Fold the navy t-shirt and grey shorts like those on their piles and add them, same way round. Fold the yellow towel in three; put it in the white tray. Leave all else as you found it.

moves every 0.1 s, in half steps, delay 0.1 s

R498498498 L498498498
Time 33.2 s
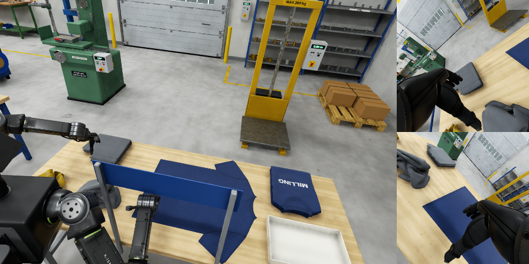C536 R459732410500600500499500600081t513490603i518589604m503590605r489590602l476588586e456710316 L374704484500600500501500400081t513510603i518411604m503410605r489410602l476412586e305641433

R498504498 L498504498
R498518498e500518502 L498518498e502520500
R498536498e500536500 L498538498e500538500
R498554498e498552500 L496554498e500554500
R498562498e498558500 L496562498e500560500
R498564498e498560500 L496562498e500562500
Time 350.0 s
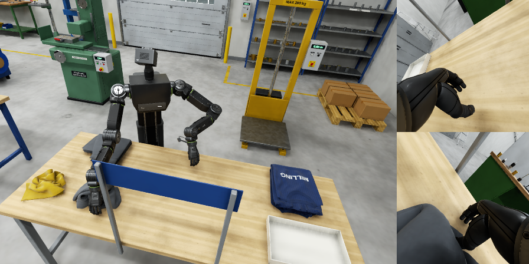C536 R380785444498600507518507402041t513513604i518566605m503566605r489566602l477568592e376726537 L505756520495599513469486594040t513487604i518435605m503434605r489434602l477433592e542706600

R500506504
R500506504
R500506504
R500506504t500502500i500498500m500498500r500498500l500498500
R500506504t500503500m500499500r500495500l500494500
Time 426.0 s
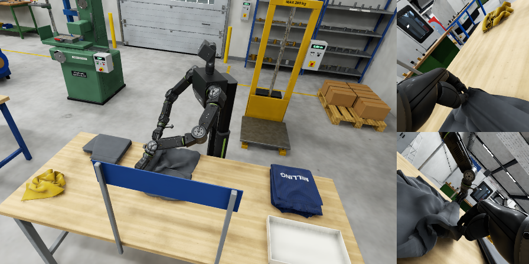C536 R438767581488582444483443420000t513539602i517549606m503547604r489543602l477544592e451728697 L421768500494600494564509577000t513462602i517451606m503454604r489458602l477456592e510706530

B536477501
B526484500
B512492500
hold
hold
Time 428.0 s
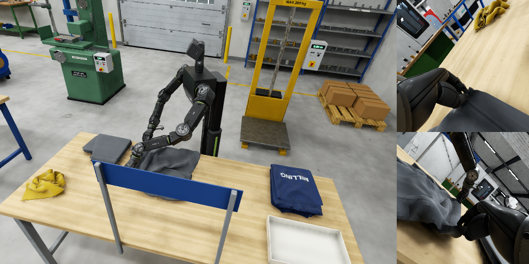C536 R422778584489584447483446418000t513539602i517549606m503547604r489543602l477544592e441730697 L406779503499600499561502579000t513462602i517451606m503454604r489458602l477456592e491710538

L498522504
R500512504
hold
hold
hold
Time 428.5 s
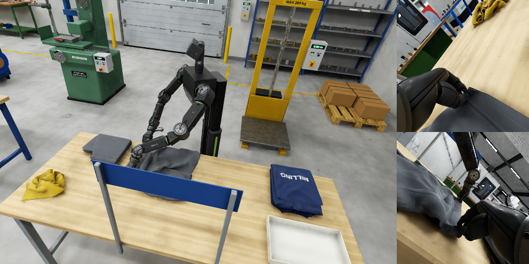C536 R422781585489585448483447417000t513539602i517549606m503547604r489543602l477544592e442731696 L405782503500600500560501580000t513462602i517451606m503454604r489458602l477456592e488710540

hold
R500502504 L500502502
R500506504 L500506502500498500500
R500508504 L500510500
R500510504 L500510500
R500506502500500502500
hold
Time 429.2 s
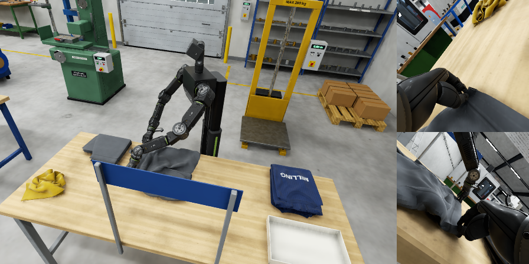C536 R422783585489585448483447417000t513539602i517549606m503547604r489543602l477544592e442731695 L405784503500600500559500580000t513462602i517451606m503454604r489458602l477456592e487711542

L502500502500500500500
hold
L502498502
hold
Lt502485493
Rt501507497i500491497m501500500r500503500l499504500 Lt501492496i500509496m501500499r500496500l499497500
Rt500493501i500501499m501506501r500507500l499509500 Lt500506501i500499499m501494501r500491500l500494500
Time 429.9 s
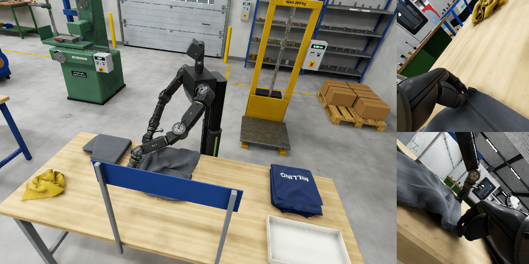C536 R422783585489585448483447417000t513539602i517549606m503547604r489543602l477544592e443732695 L405784503500600500559500580000t513462602i517451606m503454604r489458602l477456592e486711542

Rt500484502i500507499m500510501r500514500l500512500 Lt500516502i500492500m500489501r500487500l500488500
Rt500482502i500509499m500509500 Lt500518502i500491500m500490501r501491500l500488500
Rt500488501m500505500l500507500 Lr500492500l500492500
Ri500503500r500503500l500504500 Lt500505500i500497500m500498500r500495500l500495500
Rt500499500
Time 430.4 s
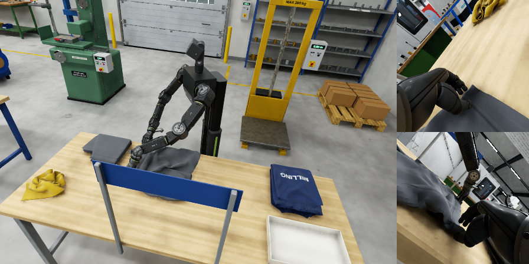C536 R422783585489585448483447417024t513521604i517558605m504558605r489557602l476558592e443732695 L405784503500600500559500580024t513479604i518442605m503442605r489444602l477442592e486711542

Rl501501500
hold
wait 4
R503490510504500498500t500498500i500502500m500502500r500502500l500502500 L498488496t500502500i500498500m500498500r500498500l500498500
R504480518508500497500t500496500i500504500m500504500r500504500l500504500 L497476490500502500500t500503500i500497500m500496500r500496500l500496500
R506466525512502495500t500493500i500507500m500507500r500507500l500508500 L495460486502502498500t500507500i500493500m500493500r500493500l500493500
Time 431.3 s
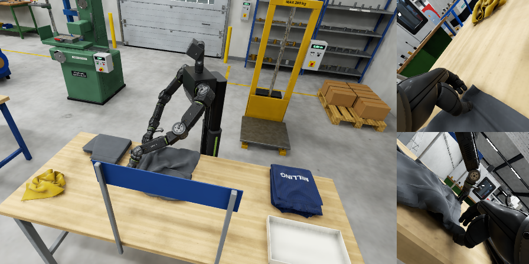C536 R422782586489586449483448416028t513519604i517560605m504560605r489560602l477562592e441730696 L404783502500600500560500580028t513481604i518440605m503440605r489440602l477438592e486710542

R508454527516506495500 L497448486502504498500
R508444523519512494500 L501438490502506498500
R508438519521516492500 L506432497502510496500
R509434513521522492500 L514430501504512496500
R509432509521522492500e466466493 L518430504504514496500
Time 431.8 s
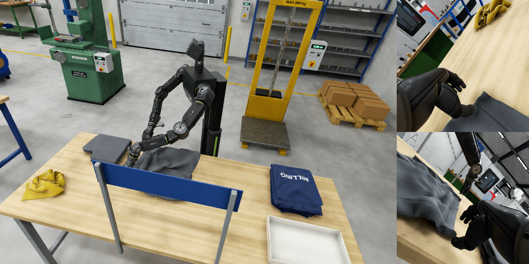C536 R423772590490591461474460412039t513514604i517565605m504565605r489566602l477568592e434723701 L404772500502600501563498578039t513486604i518435605m503435605r489434602l477433592e489706537

R507432507523524492500e469468485 L522432506506514497500e533470463
R507434507523524492500e470468479 L524434506506512497500
R505436507523526492500e474472474 L523438508507512495500
R505438507521526492500t500497500i500503500m500503500r500503500l500503500 L523440508505512494500t500503500i500497500m500497500r500497500l500497500
R505440508521524492500t500495500i500504500m500504500r500504500l500504500 L521442510504514496500t500504500i500496500m500496500r500496500l500495500
